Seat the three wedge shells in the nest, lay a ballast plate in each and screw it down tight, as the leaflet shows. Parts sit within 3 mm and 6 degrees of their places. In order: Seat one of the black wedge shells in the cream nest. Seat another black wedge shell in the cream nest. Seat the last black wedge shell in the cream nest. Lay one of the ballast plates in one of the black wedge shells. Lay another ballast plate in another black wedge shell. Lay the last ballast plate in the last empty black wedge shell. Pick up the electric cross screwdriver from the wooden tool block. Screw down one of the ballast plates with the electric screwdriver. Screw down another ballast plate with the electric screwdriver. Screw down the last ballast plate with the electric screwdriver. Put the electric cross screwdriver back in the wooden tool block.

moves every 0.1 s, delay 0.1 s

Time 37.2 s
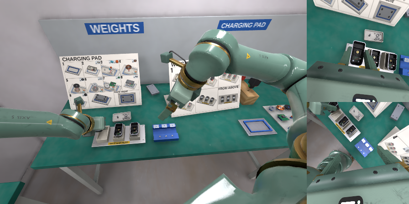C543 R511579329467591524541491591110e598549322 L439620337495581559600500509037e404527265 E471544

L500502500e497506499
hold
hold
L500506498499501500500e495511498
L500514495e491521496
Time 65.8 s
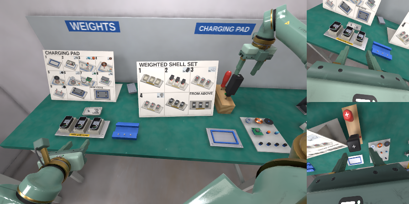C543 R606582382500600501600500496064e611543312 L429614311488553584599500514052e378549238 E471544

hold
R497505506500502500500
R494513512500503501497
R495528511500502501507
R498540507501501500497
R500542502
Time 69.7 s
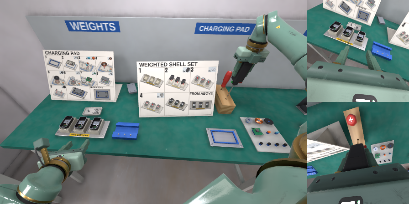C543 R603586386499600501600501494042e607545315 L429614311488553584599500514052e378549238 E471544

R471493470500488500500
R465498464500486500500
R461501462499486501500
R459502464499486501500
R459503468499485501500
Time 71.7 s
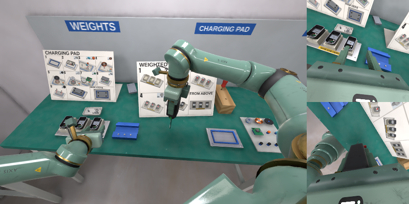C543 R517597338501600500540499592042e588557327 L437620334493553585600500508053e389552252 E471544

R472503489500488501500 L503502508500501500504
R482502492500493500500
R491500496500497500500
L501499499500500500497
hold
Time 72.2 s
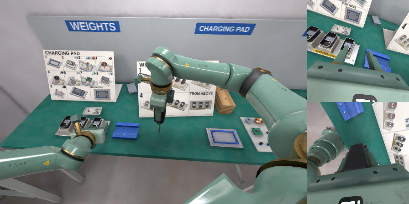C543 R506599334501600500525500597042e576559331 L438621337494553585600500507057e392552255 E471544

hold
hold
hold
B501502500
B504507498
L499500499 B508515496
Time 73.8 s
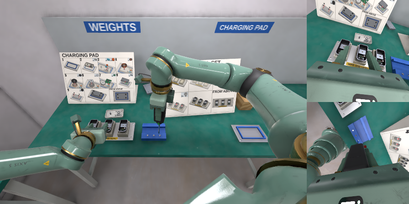C543 R506599334501600500525500597042e578559331 L438621337494553585600500507054e395552255 E471544

B516530493
B513523495
B508515496
B504507498
hold
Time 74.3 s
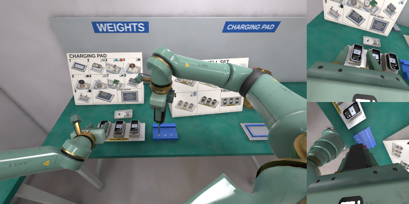C543 R506599334501600500526500597042e577559331 L439621337494553585600500507054e393552255 E471544

hold
hold
hold
R501501499
R502504499
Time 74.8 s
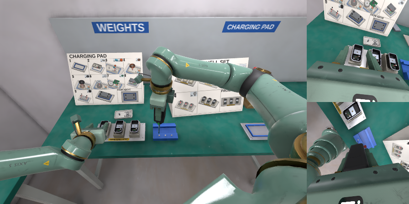C543 R506599334501600500525500597042e576559331 L438621337494553585600500507054e392552255 E471544

R502505500
R501505500
R500505499
R500505499
R500504499
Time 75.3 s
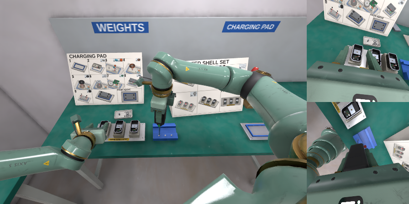C543 R507603334501600500525500597042e577560331 L438621337494553585600500507054e392552255 E471544

R500503499
R500503499
hold
hold
hold
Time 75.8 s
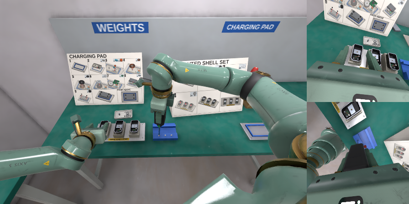C543 R506604334501600500525499597042e577561331 L438621337494553585600500507054e392553255 E471544

R500494499 L501505501
R500486499 L501511503
R500475499 L501516505
R497470500e496480506 L501518504
R483469502e481478510 L501517503
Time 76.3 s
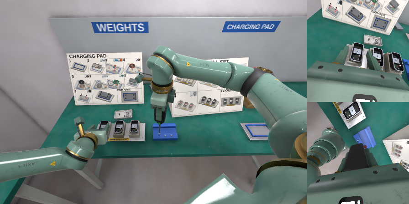C543 R506597334500600500526500597042e576558331 L439627339494553585600500507054e394556256 E471544

R466473504e465480513 L501513503
R453483505e454483512 L500507502500500499500
R447493506e449488508
R445497506 L500499499
R445498506
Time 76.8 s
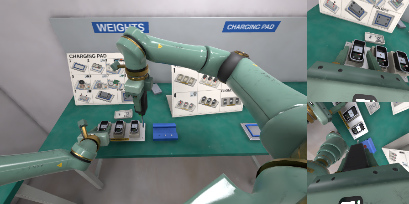C543 R485588337501600499526500597042e557549337 L439632340494553585600499507054e396560257 E471544

R444498507
R444498507
R444498506
R445498506
R450501506
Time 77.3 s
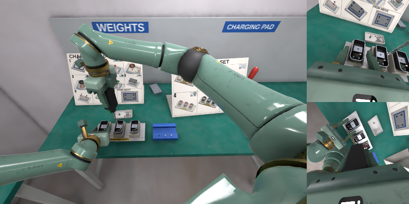C543 R455587341501600499526501597042e527544333 L439632340494553585600499507054e396560257 E471544

R457506505
R473512503
R489515501
R499510501
R501503501
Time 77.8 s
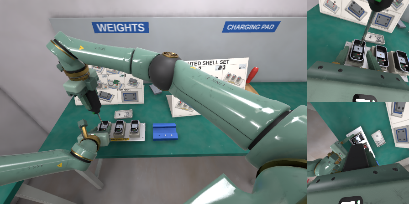C543 R439593343501600500525500597042e508544323 L439632340494553585600499507054e396560257 E471544

hold
hold
hold
hold
R501501499
R500503499
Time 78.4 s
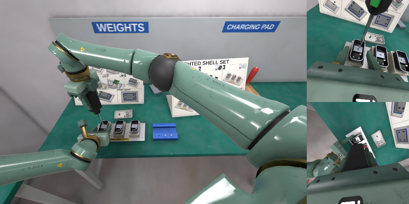C543 R439593343500600500525500597042e508544323 L439632340494553585600499507054e396560257 E471544

R500503500
R500502500
hold
R500500499
hold
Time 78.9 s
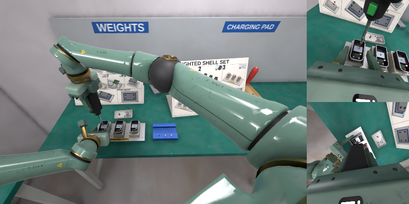C543 R439595343500600500526500597042e508546323 L439632340494553585600499507054e396560257 E471544

hold
hold
R501500499
R501504499
R501507500
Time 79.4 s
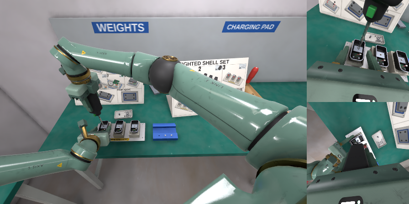C543 R439596343500600500525500597042e508546323 L439632340494553585600499507054e396560257 E471544

R501509500
R501511500500500499500
R501513500
R501514500
R501514500
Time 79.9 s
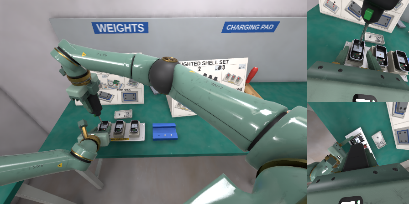C543 R438597343500600501525499597042e507547323 L439632340494553585600499507054e396560257 E471544

R501514500
R501515500
hold
R501516501
hold
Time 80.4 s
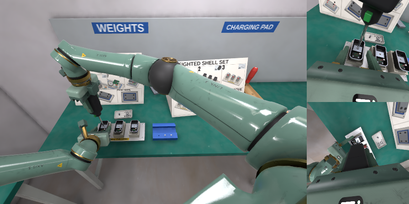C543 R438597343500600501524499597042e507547323 L439631340494553585600499507054e396560258 E471544

hold
hold
R501516501
hold
hold
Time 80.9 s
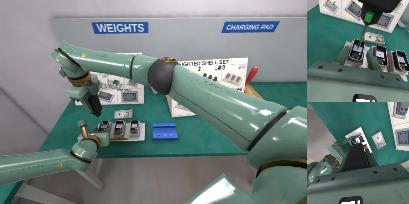C543 R438598343500600501523499597043e507547323 L439631340494553585600499507054e396560257 E471544

R501516500
hold
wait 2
R501517501
hold
R502517501
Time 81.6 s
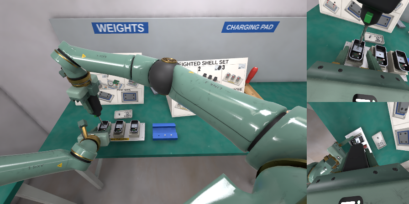C543 R438598343500600502523499597043e507547323 L439631340494553585600499507054e396560258 E471544

R502516501
hold
hold
R501510501 L499500502500500500492
R501506501 L498500503500501500460
R502504501 L498500503500501500460
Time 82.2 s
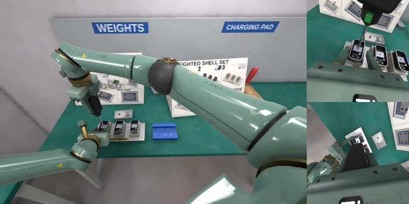C543 R438598343500600501523499597043e507547323 L439631340494553585600499507046e396560257 E471544

L500500502500500500490
R501505500 L500500502500499500490
R501504500 L500500502500499500490
R501498499
R502490498 L499500502
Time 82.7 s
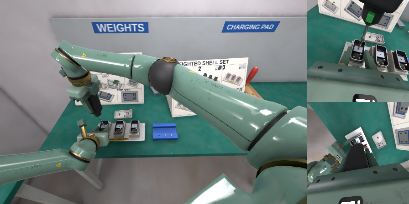C543 R439598343500600501524499597043e508547323 L439631340496553585600500505037e396559257 E471544

R509481498 L499501502501499500500
R519477497
R533485497
R546494496 L499501502500499500517
R552498495
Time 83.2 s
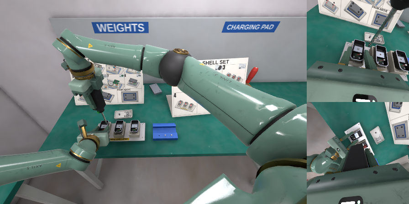C543 R447590342500600501525499597043e517543329 L439631340496553585600499506037e396560257 E471544

R553499495e552507516 L500499501
R553499493e551508511 L501492499
R552499493 L502485499
R552498494 L513481498
R553499494 L525481497
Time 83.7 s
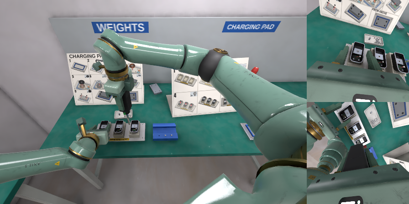C543 R474590339500600501525499597043e545547337 L439628340495553585600499506054e395558257 E471544

R553499494 L535487496
R553499494499500500500 L538494496
R552499494 L530498496e518506512
R550502494 L520499497
R539515495 L510499498
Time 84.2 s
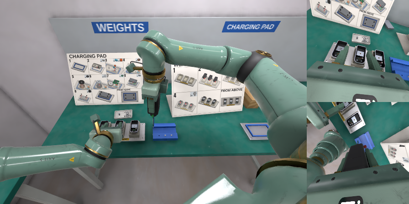C543 R502590336500600501526500597043e573547334 L455622339495553585600500507054e402558262 E471544

R526527496
R512526498
R504519499
R501509499
R500502499
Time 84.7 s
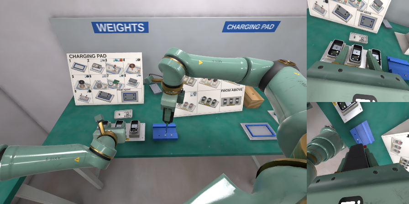C543 R515601334500600500525500597043e586552329 L457622338495553585600500506054e404558263 E471544

hold
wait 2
R499499499
R499500499
R499501499
R499501499
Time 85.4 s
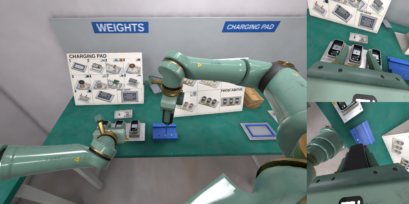C543 R514602334500600500525500597043e585552329 L457622338495553585600500506054e403558263 E471544

R499502499
R500504500
R500505500
R500504499
R500503499
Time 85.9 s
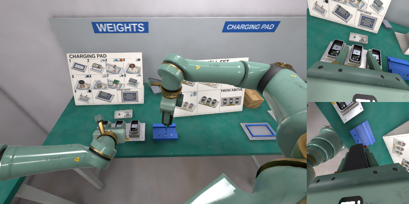C543 R514604335500600500525500597043e585553329 L457622338495553585600500506054e403558263 E471544

hold
hold
hold
hold
hold
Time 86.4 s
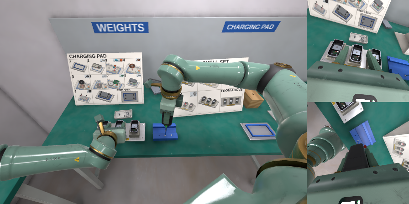C543 R514604335500600500525500597043e585554329 L457622338495553585600500506054e403558263 E471544

R500494500 L500505501
R500485500 L500511502
R500473500 L501515503
R496466500 L501516502501500500500
R479469502 L501514502
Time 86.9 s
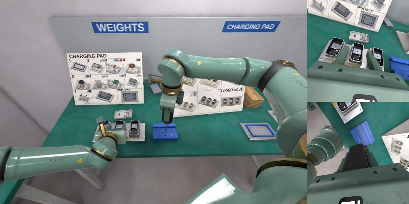C543 R514599334500600500525500597043e585551329 L457627339495553585600500506054e405561263 E471544

R461477505 L500511501
R449487507e448498516 L499506501
R446494508
R445497508
R445497508
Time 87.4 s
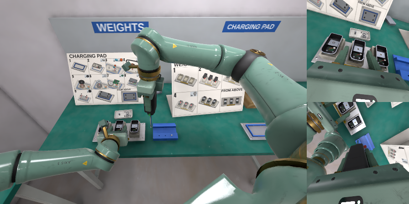C543 R494588337501600500526500597043e564547336 L458631340495552585600499507054e407564263 E471544

R444497508
R445498508
R450500507
R457505506
R473511504
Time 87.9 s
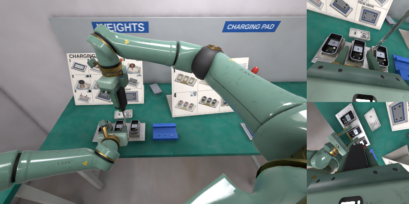C543 R465588342501600499525500597043e535544335 L458631340495552585600499507054e407564263 E471544

R489514502
R499510500
hold
hold
hold
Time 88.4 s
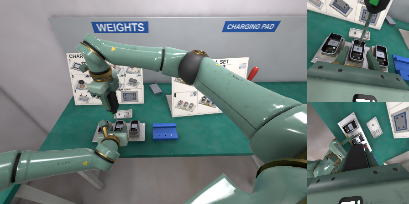C543 R457593343500600500525500597043e528546333 L458631340495552585600499506054e407564263 E471544

R500502500
R501504500
R501504500
R501502500
R500501499
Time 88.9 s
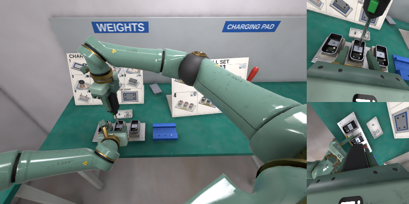C543 R457595343500600500525500597043e528547333 L458631340495552585600499506054e407564263 E471544

R500500499
hold
hold
R501499499
R500502499
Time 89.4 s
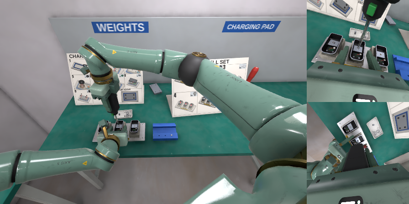C543 R457596343500600500525500597043e528548333 L458631340495552585600499506054e407564263 E471544

R500506499
R500508499
R501510500
R500513501
R501514501
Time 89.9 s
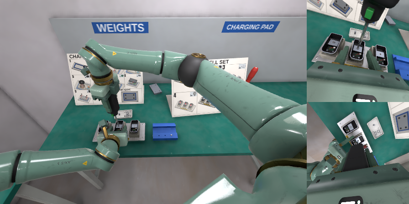C543 R457597344499600500525500597042e528549333 L457631340495552585600499506054e407565264 E471544

R501514500
R501514500
R501514500
R501514500499500500490
R501515500499500500490
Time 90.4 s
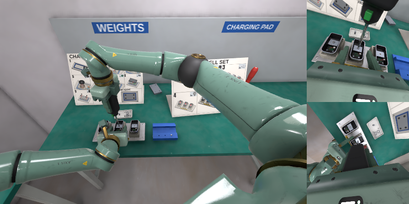C543 R457598344500600501525499597042e528549333 L457631340495552585600499506054e407565264 E471544

R501515500499500499490
R501516501
hold
R501516501499502500500
hold
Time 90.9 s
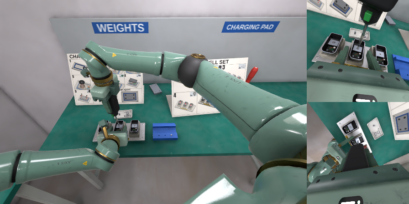C543 R457598344500600501523499597042e527549333 L457631340495552585600499506054e407565264 E471544

hold
hold
hold
hold
hold
R501517501
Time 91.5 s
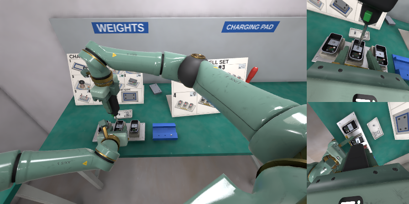C543 R457598344500600501524499597042e527549333 L457631340495552585600499506054e406565264 E471544

hold
R501516501
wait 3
R501510501 L499501502499500500492
R501505501 L499501503499500500460
R501504500 L499500503499500500460
L501500502500500500490
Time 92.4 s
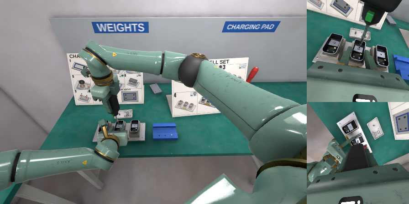C543 R457598344500600501524499597042e528549333 L458631340495553585600500506038e407564264 E471544

L500500502500500500490
R500503500 L500500502500499499490
R500497500
R502490499 L500500501501499500500
R509480498
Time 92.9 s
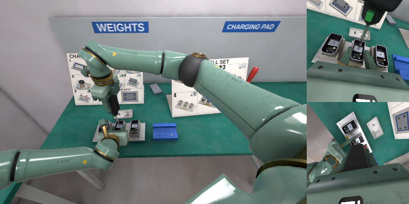C543 R457597343500600501525499597042e528548333 L458631340495553584600499506037e407564264 E471544

R518476496
R533484495
R546494494 L500500501500500500517
R552499494
R553499493 L500499501
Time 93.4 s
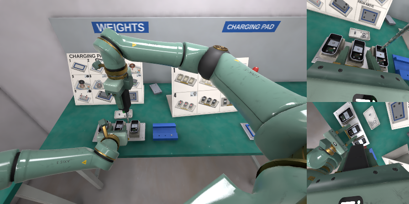C543 R473590341499600501525499597042e542545336 L457631340496553585600499506054e407564263 E471544

R552498492 L500492500
R552498492499500499500e550504495 L502485499
R553499493 L512481498
R553500493 L525481497
R553500493 L534487496e521500512
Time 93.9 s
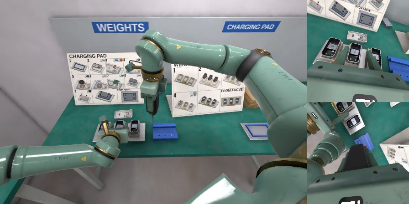C543 R501590337500600501525499597042e570546335 L461625340495553585600499506054e407561264 E471544

R550502493 L538494495e526505512
R539514494 L531498496500499500500
R525527496 L520499497
R512527498 L509499499
R504519499
